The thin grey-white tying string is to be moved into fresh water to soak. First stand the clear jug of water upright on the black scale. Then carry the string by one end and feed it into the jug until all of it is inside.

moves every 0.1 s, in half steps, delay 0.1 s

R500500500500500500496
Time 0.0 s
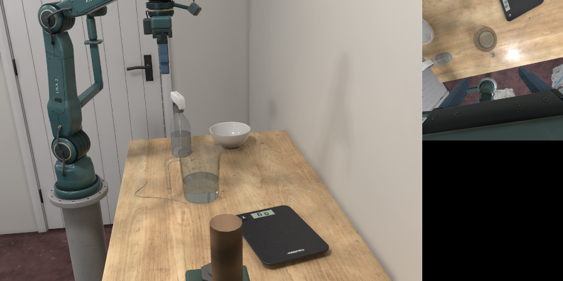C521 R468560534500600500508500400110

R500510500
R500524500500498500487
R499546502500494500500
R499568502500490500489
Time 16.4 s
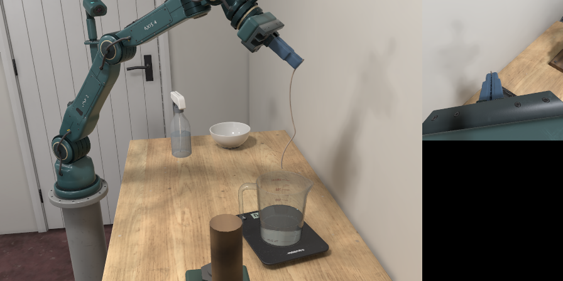C521 R542548478569562463453500412001

R500510500502500501500
R500522500504500505500
R500544500507500511500
R500564500508500517500
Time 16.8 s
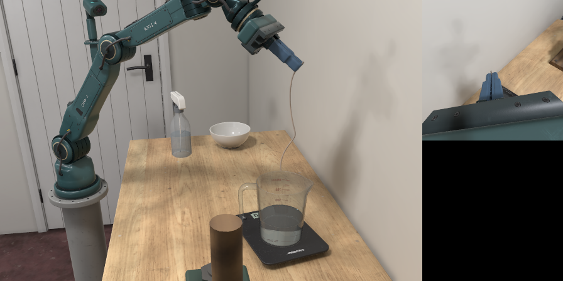C521 R542550478568564464453500412001

R500584500511500521500
R502594501513500525500
R500602500514500527500
R500602500515500526500
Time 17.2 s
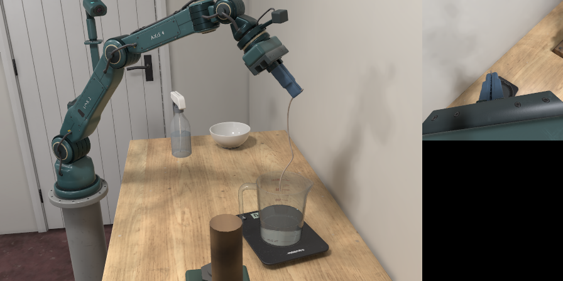C521 R542567478558576469453500412001

R499596502513500525500
R498594499511500524500
R499588502511500521500
R497584501510500518500
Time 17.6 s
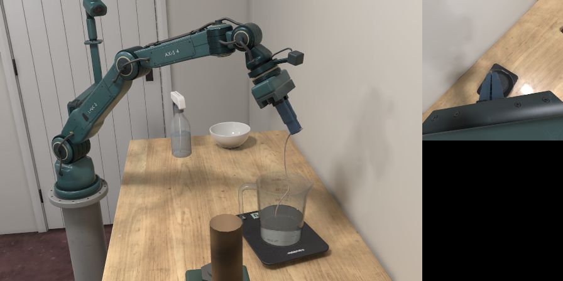C521 R542587478543587477453500412001

R496578502508500517500
R497576501508500517500
R498572503509500515500
R496570502508500514500
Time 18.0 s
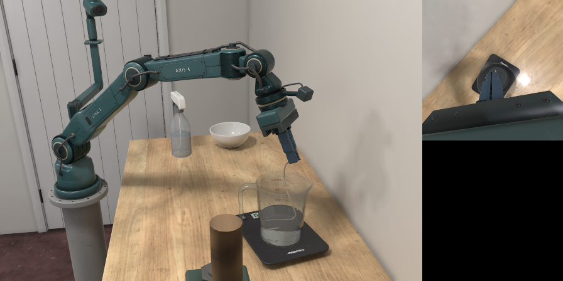C521 R541605478531593483453500412001

R493566503508500514500
R493564503508500514500
R493560503507500511500
R493558503505500510500
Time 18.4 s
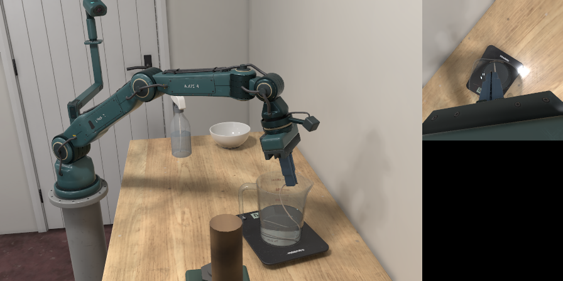C521 R540619479521597489453500412001

R493554503505500510500
R495548504505500510500
R496538502505500508500
R496524502
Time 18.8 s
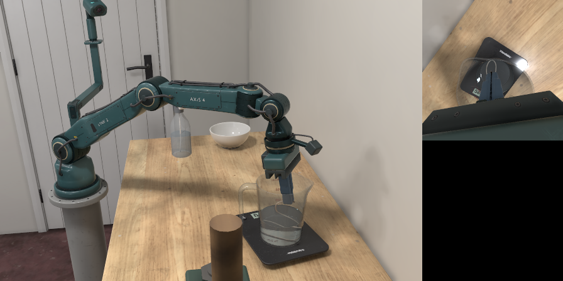C521 R539631479514599493453500412001

R497510501501500503500
hold
hold
R500500500
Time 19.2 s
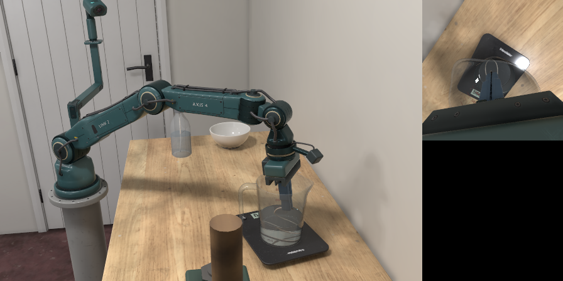C521 R538634480511599494453500412001

hold
R500500500500500500527
hold
hold
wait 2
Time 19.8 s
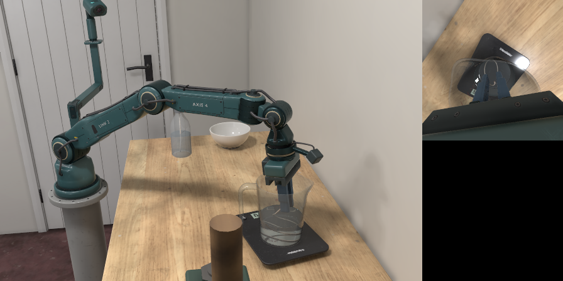C521 R538634480511599494453500412027

hold
R500490500499500497500
R500472500
R497446501497500493500
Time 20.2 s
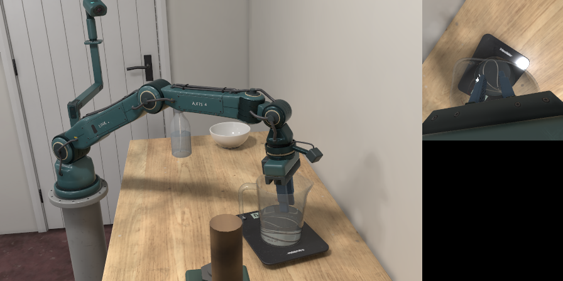C521 R538632480512599493453500412028

R497422501495500490500
R490402505495500490511
R478398512497500493500
R464402520500500500530
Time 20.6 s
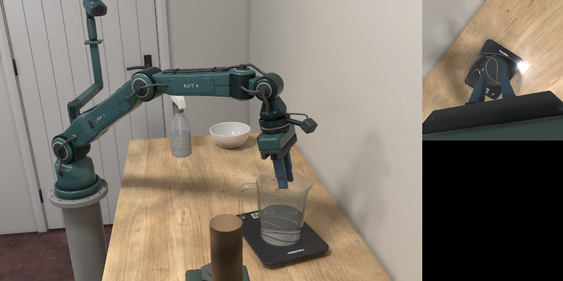C521 R537615481518598490453500412028

R454412525503500507500
R455430523505500508538
R465452518503500507500
R479474511
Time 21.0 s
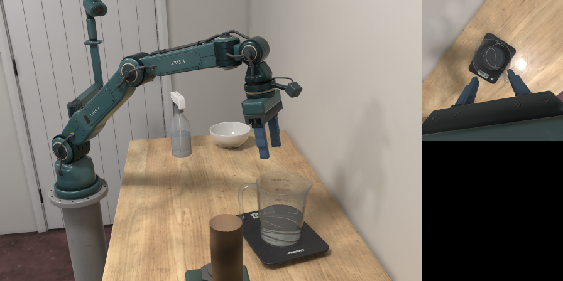C521 R528598485515599492453500412066

R492488505
hold
R500500500
hold
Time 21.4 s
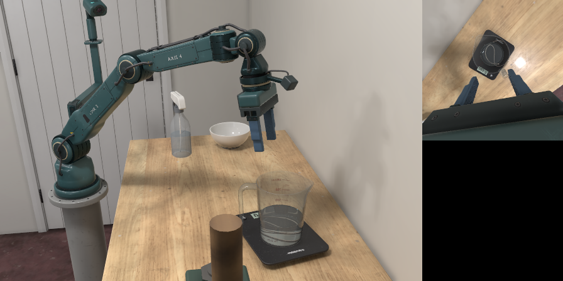C521 R526595486514599492453500412066

hold
hold
hold
hold
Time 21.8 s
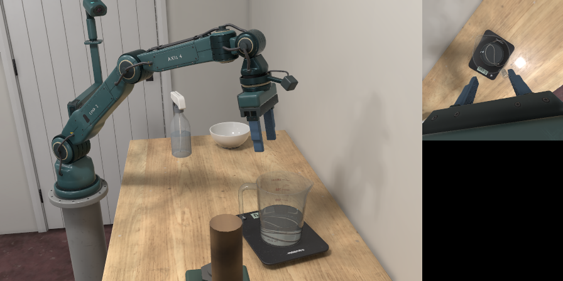C521 R526596486514599493453500412066

hold
hold
hold
hold
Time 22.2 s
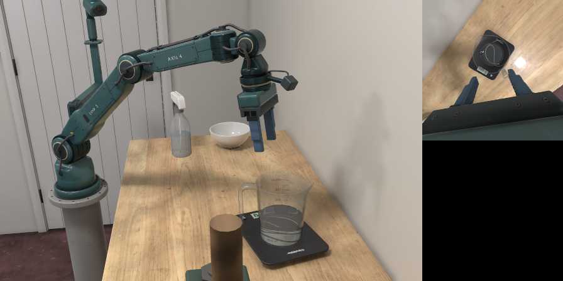C521 R526596486514599492453500412066

done
